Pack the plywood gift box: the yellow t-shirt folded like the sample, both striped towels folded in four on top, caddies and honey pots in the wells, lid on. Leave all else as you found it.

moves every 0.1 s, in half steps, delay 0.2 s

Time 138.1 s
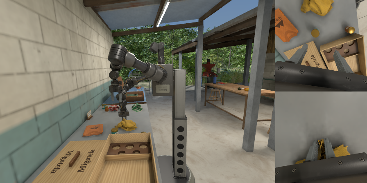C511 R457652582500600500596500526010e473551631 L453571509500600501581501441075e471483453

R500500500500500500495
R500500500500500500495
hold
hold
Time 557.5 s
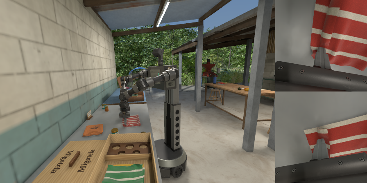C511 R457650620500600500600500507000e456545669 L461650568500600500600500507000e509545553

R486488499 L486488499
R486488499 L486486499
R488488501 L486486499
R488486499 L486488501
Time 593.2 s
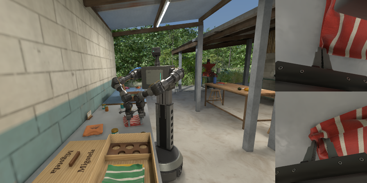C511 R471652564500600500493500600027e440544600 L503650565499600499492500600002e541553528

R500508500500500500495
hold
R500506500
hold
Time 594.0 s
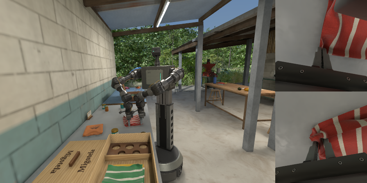C511 R471652564499600500493500600019e440544600 L503650565499600499492500600002e541553528

R500508502500500500495
hold
hold
R500506500
R500508500500500500496
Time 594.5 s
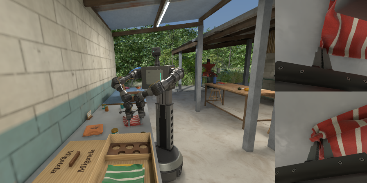C511 R471652565499600500493500600014e440544600 L503650565499600500492500600002e541553528

hold
hold
hold
R500506500500500498497
hold
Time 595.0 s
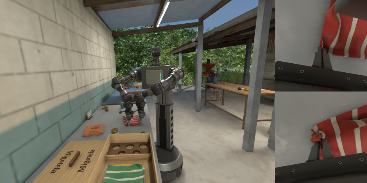C511 R471652565499600500492500600010e440544600 L503650565499600499492500600002e541553528

R500508500
hold
R500508502500502500495
hold
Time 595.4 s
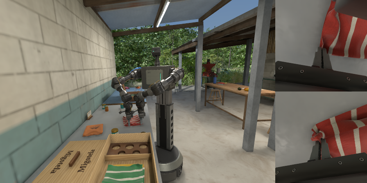C511 R471652565500600500492500600005e440544600 L503650565499600499492500600002e541553528

R500506502
hold
R500508502
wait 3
R500504502 L500496500
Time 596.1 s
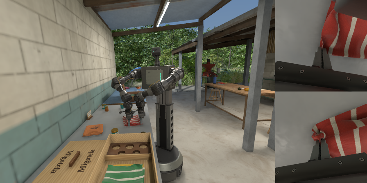C511 R471652565500600500493500600003e440544601 L503650565499600500492500600002e541553528

R500498502 L500490500
R500490504500498500500 L500482500
R500482504 L500478500502500498500
R499478506 L500474502
R499478506 L500472502
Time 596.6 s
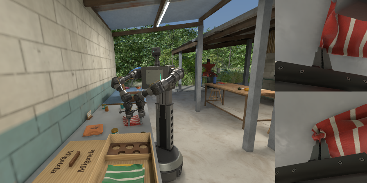C511 R471650565500600500492500600003e439543601 L503647565500600500493500600002e541551527

R501478506 L500472504
R499478506 L500474504
R499478506 L500476504
R499478506 L500474504
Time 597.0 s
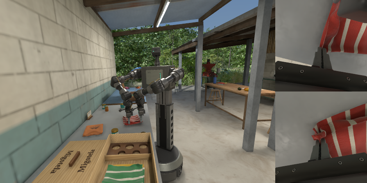C511 R471647566500600500492500600003e438540602 L502643566500600500493500600002e541548526

R501478506 L500474504
R499478506 L501474506
R499478506 L499474506e492472501
R499480506 L499474506e490462501
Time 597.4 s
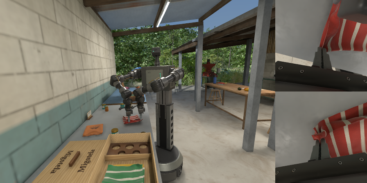C511 R471642567500600500492500600003e436537603 L502637567500600500492500600002e540545526

R499482506 L500476504e490466503
R499486506 L502482504e492472503
R500488502 L502486502
R500492502 L500490500
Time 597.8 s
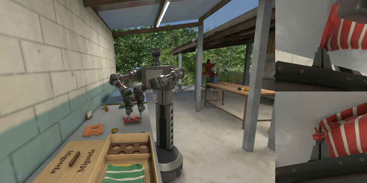C511 R471639568500600500492500600003e435535603 L502633567500600500492500600002e539539526

hold
hold
L500500502
hold
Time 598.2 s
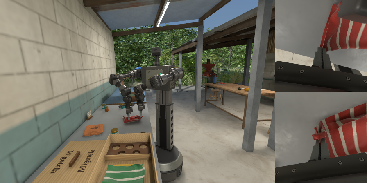C511 R471637569500600500492500600003e435533604 L502631568500600501493500600002e538537526

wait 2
R502488504 L501488506498500500500
R501474508 L501474512
R499456514498500498500 L498454520498502502500
R498444518 L498442524496500504500e483444514
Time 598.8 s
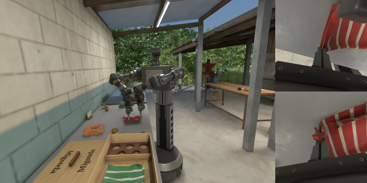C511 R471636569500600500492500600003e434532604 L502630568500600500492500600002e537535527

R498436520496502496500 L499436528
R500436520 L499434530496500502500e480428522
R500438520498500496500e481450526 L499436528498500502500e484436523
R498436518498500498500 L500434526496502504500e486436525
